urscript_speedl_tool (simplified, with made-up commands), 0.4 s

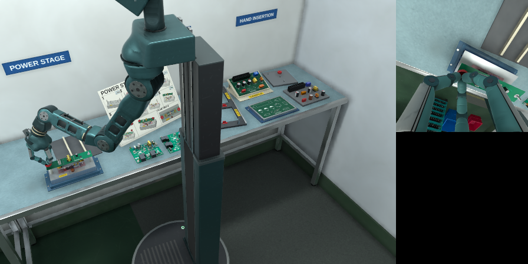R -668 1022 1083, 0 100 1, 92 -1 39, 3, tips 0 -12 151, 8 4 150, -8 4 150. Base. Camera 1145, 0 62 78, 100 1 0

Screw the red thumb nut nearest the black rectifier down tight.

speedl(in_tool([0.003, -0.001, -0.023, -0.01, 0.00, -0.45]), a=5)
rq_move(239)
set_thumb([0.000, -0.019, 0.009])
set_index([0.022, 0.014, 0.013])
set_middle([-0.019, 0.013, 0.013])
set_base([0.000, 0.000, 0.000])
